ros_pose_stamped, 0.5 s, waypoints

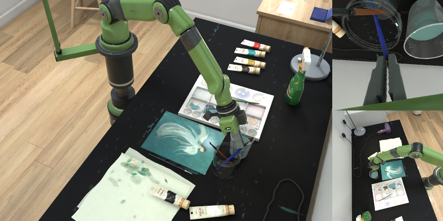R 591 261 120, 45 24 -86, -77 59 -24, 6. Camera 1172 -201 1052, -64 22 -73, 33 94 0
pose: {position: {x: 0.5911, y: 0.2607, z: 0.1201}, orientation: {x: -0.454, y: 0.851, z: 0.002, w: 0.263}}
gripper: {position: 0.0063}

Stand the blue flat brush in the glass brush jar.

pose: {position: {x: 0.5851, y: 0.2578, z: 0.1316}, orientation: {x: -0.452, y: 0.853, z: 0.003, w: 0.261}}
gripper: {position: 0.0304}
